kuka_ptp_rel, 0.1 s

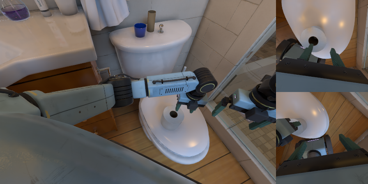R joints 64 48 -69 117 -104 99 -115, 388 -203 284, 0 0 -100, 0 -100 0, 110. L joints 52 -4 -67 68 45 -96 77, 443 -60 159, 0 0 -100, 26 -96 0, 58. Torso joints 81. Camera 89 31 671, 56 25 -79, 41 -91 0

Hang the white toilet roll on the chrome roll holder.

L: PTP_REL {A1 -0.26, A2 -0.12, A3 -0.15, A4 -0.48, A5 -0.23, A6 0.49, A7 -0.17}
